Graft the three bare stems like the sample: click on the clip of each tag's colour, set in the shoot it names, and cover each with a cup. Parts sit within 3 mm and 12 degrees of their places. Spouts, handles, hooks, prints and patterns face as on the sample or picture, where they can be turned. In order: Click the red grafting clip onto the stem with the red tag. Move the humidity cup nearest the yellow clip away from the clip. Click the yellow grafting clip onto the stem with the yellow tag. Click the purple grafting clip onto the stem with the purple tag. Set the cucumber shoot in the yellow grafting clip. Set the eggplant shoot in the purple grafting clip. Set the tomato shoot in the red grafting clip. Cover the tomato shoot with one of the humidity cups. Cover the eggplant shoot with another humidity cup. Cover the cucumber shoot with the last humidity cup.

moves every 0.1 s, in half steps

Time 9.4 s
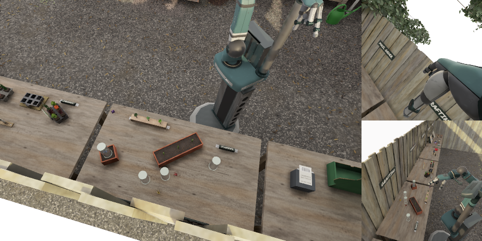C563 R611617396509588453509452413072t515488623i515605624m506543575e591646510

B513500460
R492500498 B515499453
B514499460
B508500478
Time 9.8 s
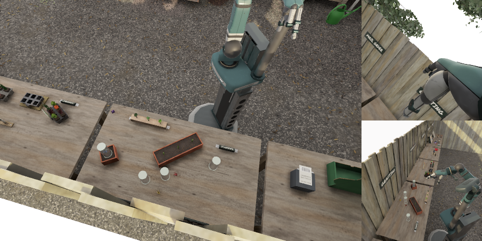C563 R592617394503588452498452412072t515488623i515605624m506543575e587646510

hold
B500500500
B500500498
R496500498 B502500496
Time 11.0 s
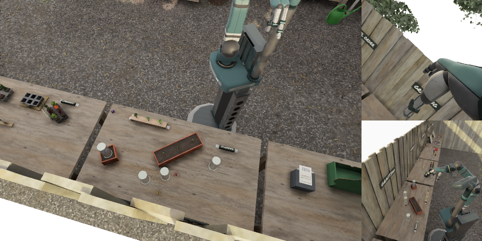C563 R582617394500588452492452413072t515488623i515605624m506543575e584645509

B505500484
B506500483
B506500483
B506500482
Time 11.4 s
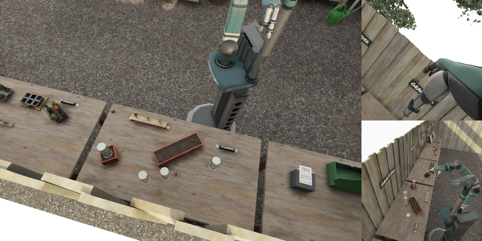C563 R575617394497588452487452413072t515488623i515605624m506543575e583645509

B507500482
B507500481
B506500481
B506500481
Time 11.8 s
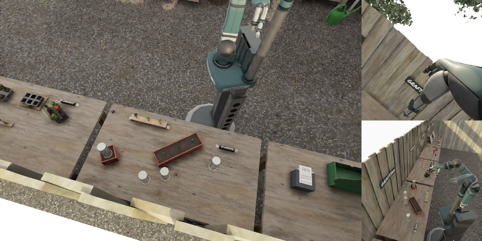C563 R566617395495588452483452414072t515488623i515605624m506543575e581645509

B506500482
B506500483
B506500483
B506500483
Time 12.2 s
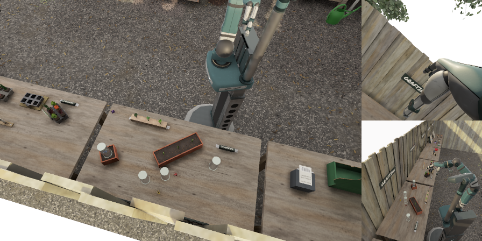C563 R559617396493588453478452415072t515488623i515605624m506543575e579645510

B506500484
B505500485
B505500486
B504500488
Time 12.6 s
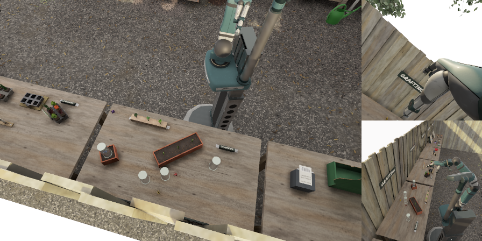C563 R553617397490588453475452416072t515488623i515605624m506543575e578645510

B504500489
B503500490
B503500491
B502500493
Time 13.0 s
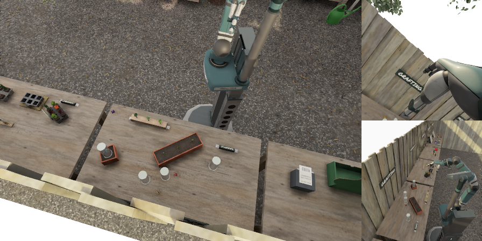C563 R548617398489588453472452417072t515488623i515605624m506543575e577645510

B502500495
B501500496
hold
hold
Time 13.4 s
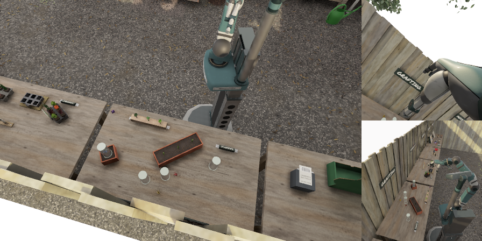C563 R546617399488588454471452417072t515488623i515605624m506543575e576645510

hold
hold
hold
hold
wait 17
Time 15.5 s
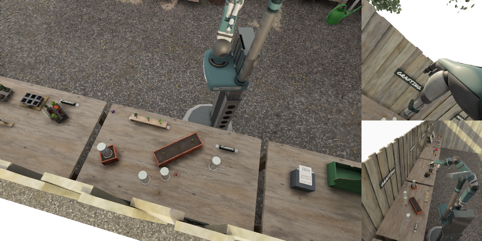C563 R547617399488588454471452417072t515488623i515605624m506543575e576645510

R496516491503500499500t500502501i500496501
R489534481503502499500t500512502i500483502
R481554470505502498500t500512501i500483501
R476570463507502499500t500513500i500487500
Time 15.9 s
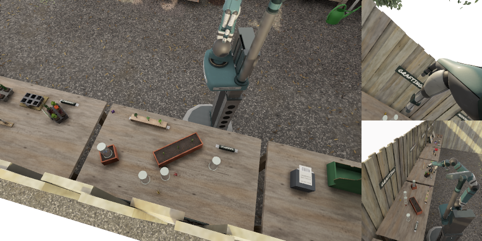C563 R544625394489589456470455416054t515497625i515589625m506543575e576645510

R473584455507502499500t500508500i500489500
R471592450508502497500i500487500
R470594449508504497500t500503498i500488500
R468596448510504498500t500509500i500488500
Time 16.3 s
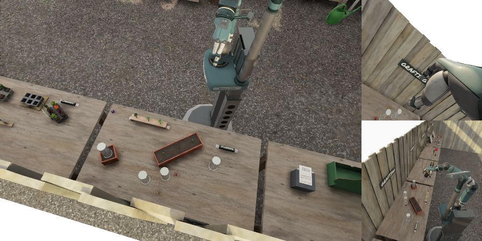C563 R538644384489592462467461414038t515506624i515574625m506543575e576645507

R469594451510502498500t500511500i500490500
R469594451510502498500t500511500i500495500
R470594449508502497500t500510500i500496500
R470596449508502497500t500511500
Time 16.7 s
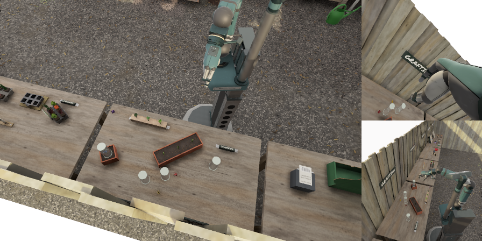C563 R532664374490594469466467412021t515519625i515567626m506543575e573644499

R470596449508502497500t500504500
R467596450508502497500t500509498i501489497m500500498
R467596450508502497500t500505500i499500500m500501500
R469594451508502497500t500509498i501492498m500500499
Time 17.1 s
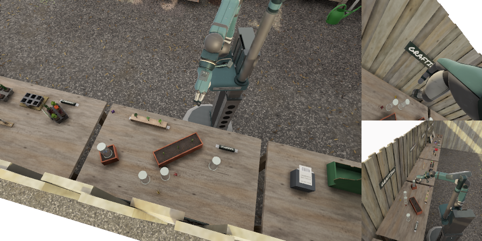C563 R525684364492596475464474411010t516528624i515562625m506543574e569644488

R470596449508502497500t502519494i503484494m500500497
R471596450508502497500t500499501i500504501m500500501
R471596452508500497500t499493502i498511503
R470596453508500497500
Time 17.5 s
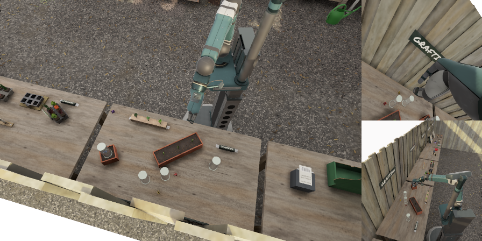C563 R519705353494598482462481409008t515530624i516563625m506543574e563647474

R471598454508502497500
R473600455508502497500
R474600458505500498500
R473600460505500498500
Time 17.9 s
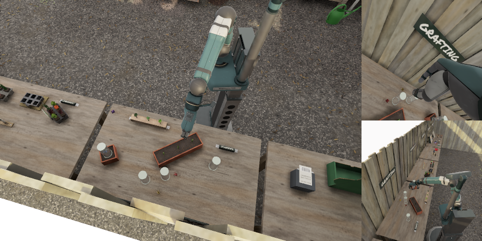C563 R514726344495599487461486409012t515528624i515565626m506544575e557652459

R475600461505500498500
R477602461505500498500
R478604464505500498500
R479606465505500498500
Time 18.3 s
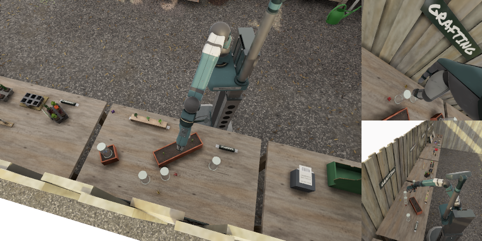C563 R509747337497600492461492408012t515528624i515565626m506544575e551662446

R480606468505500498500
R481606470505500498500
R482606473
R484606474503502499500
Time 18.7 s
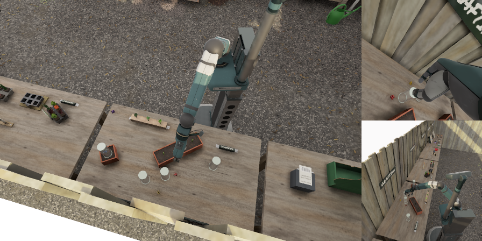C563 R505770330498600496461495408012t515528624i515565626m506544575e545675433

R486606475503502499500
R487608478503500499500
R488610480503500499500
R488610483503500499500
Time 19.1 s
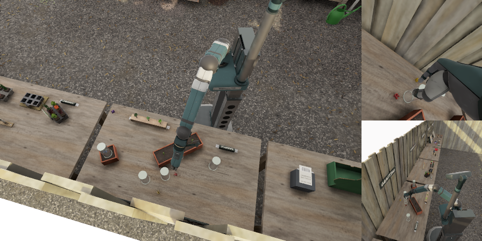C563 R503792326500600499460499408012t515528624i515565626m506544575e541691424

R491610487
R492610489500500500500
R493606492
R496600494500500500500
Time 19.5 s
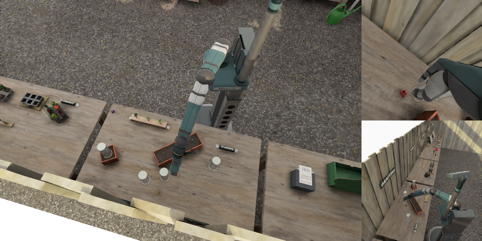C563 R501815323500600500460500408012t515528624i515565626m506544575e538709418

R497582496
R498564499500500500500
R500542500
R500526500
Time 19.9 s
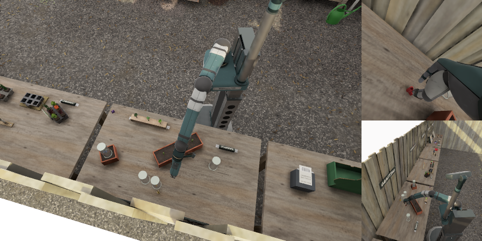C563 R501827323500600500460500408012t515528624i515565626m506544575e537721416

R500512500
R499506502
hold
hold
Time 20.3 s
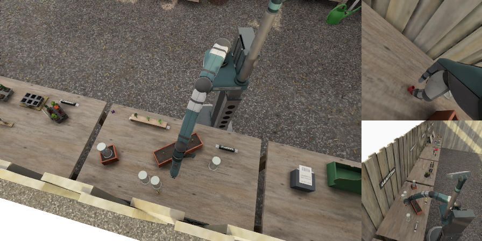C563 R501829323500600500460500408012t515528624i515565626m506544575e537723416

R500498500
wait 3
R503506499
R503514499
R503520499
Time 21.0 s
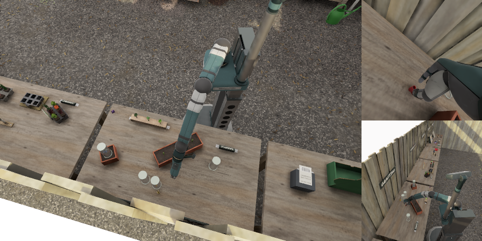C563 R501830323500600500460500408012t515528624i515565626m506544575e537724416

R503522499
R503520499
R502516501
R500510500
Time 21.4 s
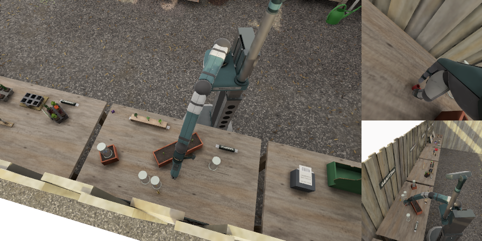C563 R502834323500600500460500408012t515528624i515565626m506544575e537728416

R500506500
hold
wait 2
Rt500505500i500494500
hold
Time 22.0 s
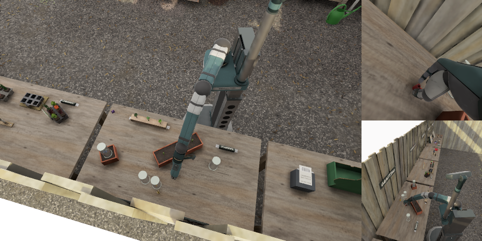C563 R502835323500600500460500408010t515529624i515564626m506544575e537729416

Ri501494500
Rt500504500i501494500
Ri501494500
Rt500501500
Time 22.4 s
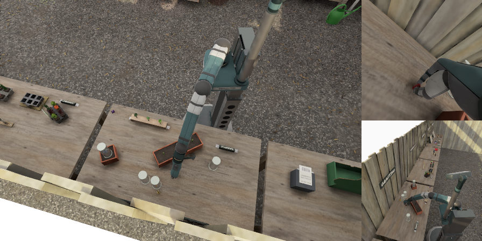C563 R502835323500600500460500408002t515533624i516557626m506544575e537729416

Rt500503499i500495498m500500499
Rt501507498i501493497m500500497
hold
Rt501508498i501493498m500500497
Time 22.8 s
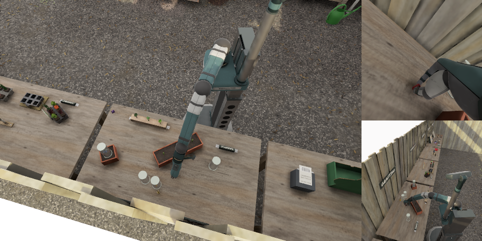C563 R502835323500600500460500408001t515533624i516555625m506544572e537729416

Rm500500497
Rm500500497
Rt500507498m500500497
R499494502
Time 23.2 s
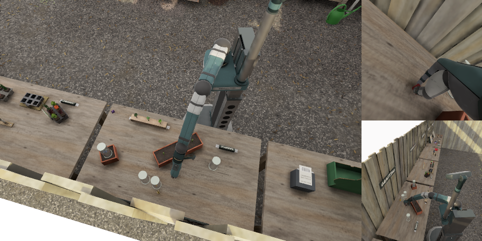C563 R502835323500600500460500408001t515534624i516556626m506544569e537729416

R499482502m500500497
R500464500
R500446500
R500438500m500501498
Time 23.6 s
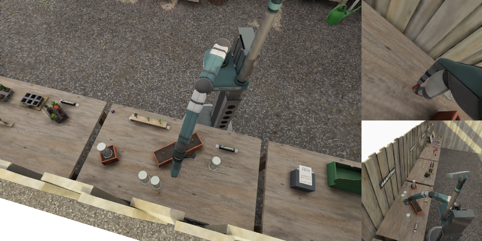C563 R502828323500600500460500408001t515534624i516556626m506544566e538723416

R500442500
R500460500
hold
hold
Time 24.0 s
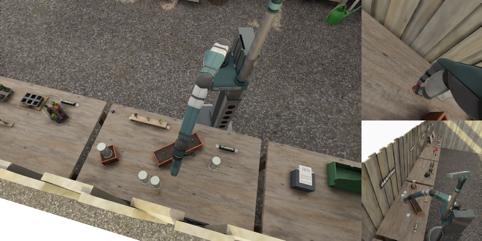C563 R502820323500600500460500408002t515534624i516556626m506545565e538716417

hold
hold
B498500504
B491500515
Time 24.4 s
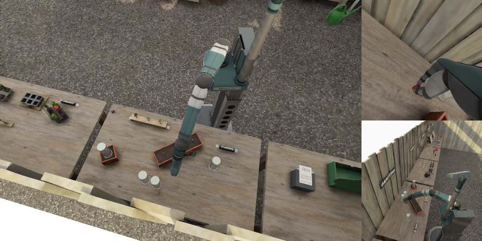C563 R502820323500600500460500408002t515534624i516556626m506545565e538716416

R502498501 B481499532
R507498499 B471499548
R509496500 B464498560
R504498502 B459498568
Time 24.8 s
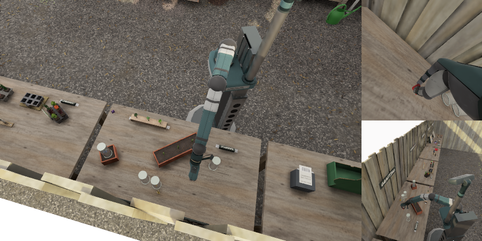C563 R535820314500600500472500404002t515534624i516556626m506545565e559716412

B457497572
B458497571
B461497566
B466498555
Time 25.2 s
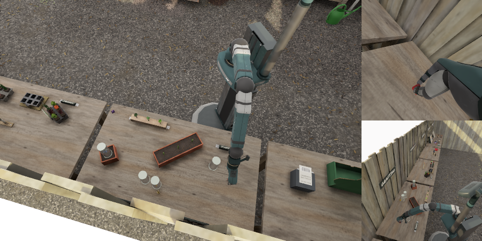C563 R591820310500600500493500400002t515534624i516556626m506545565e594715411

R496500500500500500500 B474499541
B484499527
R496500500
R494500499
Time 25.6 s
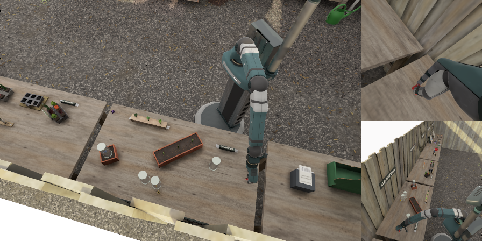C563 R614820312500600500501500400002t515534624i516556626m506545565e608716412

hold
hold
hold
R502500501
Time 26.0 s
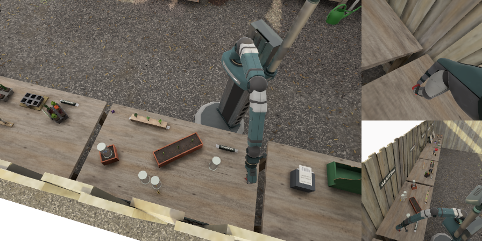C563 R613820312500600500501500400002t515534624i516556626m506545565e608716412

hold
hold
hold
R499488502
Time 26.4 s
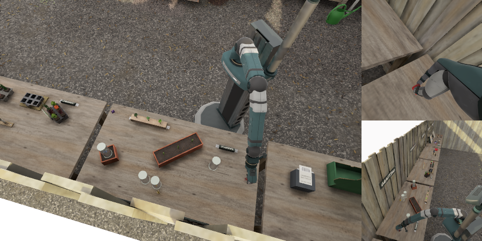C563 R613820312500600500501500400002t515534624i516556626m506545565e608716412

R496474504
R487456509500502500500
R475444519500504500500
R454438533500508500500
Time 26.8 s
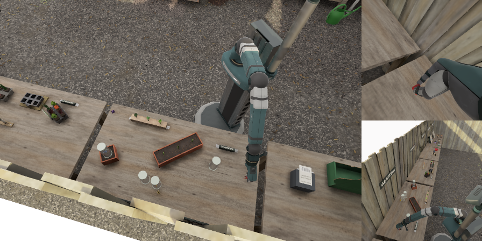C563 R610812314500600500500500400002t515534624i516556626m506545565e607707414

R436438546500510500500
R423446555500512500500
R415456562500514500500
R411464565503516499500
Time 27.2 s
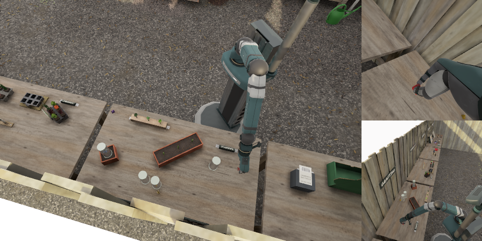C563 R596801325500600499491499400002t515534624i516556626m506545565e600691421

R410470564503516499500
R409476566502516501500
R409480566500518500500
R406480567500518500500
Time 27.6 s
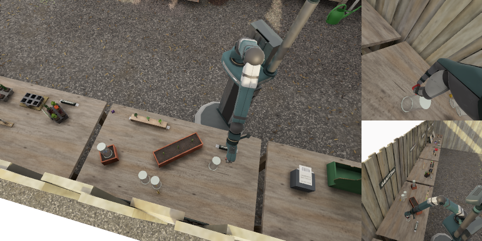C563 R578795338500600499479499402002t515534624i516556626m506545565e593680428

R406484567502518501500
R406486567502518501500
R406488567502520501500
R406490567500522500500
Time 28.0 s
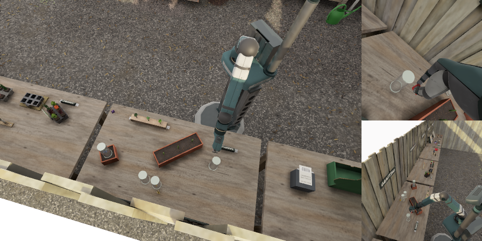C563 R559792352500600499466499406002t515534624i516556626m506545565e585674436

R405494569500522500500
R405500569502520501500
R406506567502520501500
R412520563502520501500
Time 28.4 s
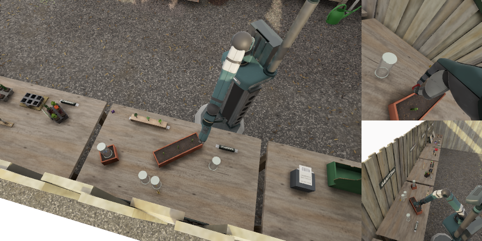C563 R540792366500600500452500412002t515534624i516556626m506545565e577671442

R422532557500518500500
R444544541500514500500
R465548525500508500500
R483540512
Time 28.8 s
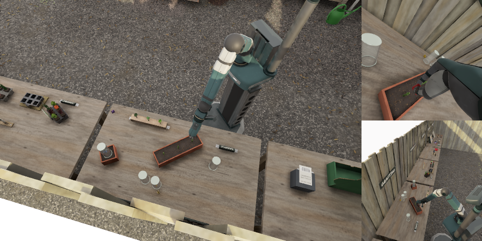C563 R529800374500600500443500418002t515534624i516556626m506545565e570675442

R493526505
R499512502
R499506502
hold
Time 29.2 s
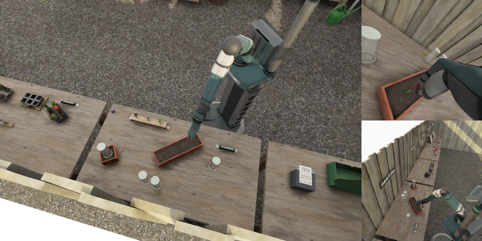C563 R528804375500600500443500418002t515534624i516556626m506545565e568678441

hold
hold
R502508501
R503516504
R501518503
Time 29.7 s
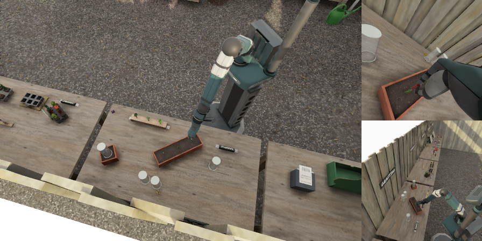C563 R528806375500600500443500418002t515534624i516556626m506545565e568679440

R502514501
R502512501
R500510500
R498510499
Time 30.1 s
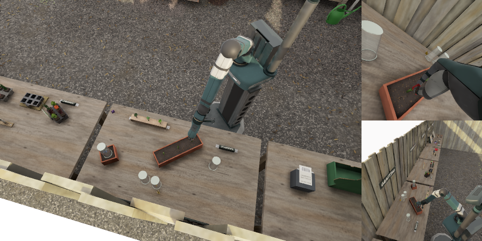C563 R528808375500600500443500418002t515534624i516556626m506545565e567680439

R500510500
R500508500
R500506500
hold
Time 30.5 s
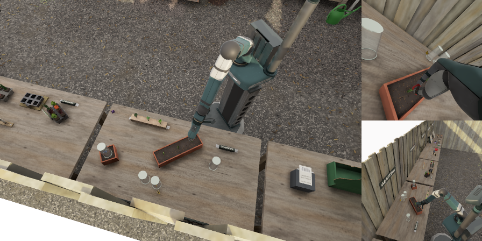C563 R528810375500600500443500418002t515534624i516556626m506545565e567682438

hold
hold
R499500502t500503499i501496499
R499502502t500501500i500499500
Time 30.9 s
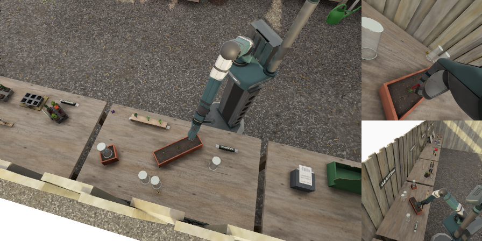C563 R528810375500600500443500418002t515533624i516556626m506545565e567682438

R500500500t500498500i500502500
R500498500t500496500i499504500
R501492503t500492500i499510499m500500502
R504488504t500494500m500498504
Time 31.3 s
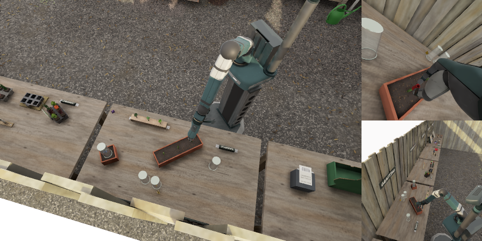C563 R528809376500600500443500418011t515528624i515562626m506545566e567681438

R517490502500498500500t500499500i500505500m500500503
R526498497500496500500m500498504
R520510496500496500500m500498504
R506520496m500499504
